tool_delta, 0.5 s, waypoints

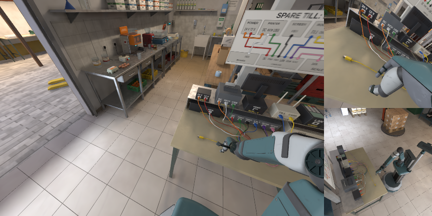R 390 655 343, -11 99 8, 59 0 81, 16, tips 15 25 124, 15 69 126, 6 43 74. Base. Head 32 42. Camera 765, 0 67 74, 100 0 0

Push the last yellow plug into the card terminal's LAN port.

R499501500500500500499t500500501i500500500m500499500 B503501533
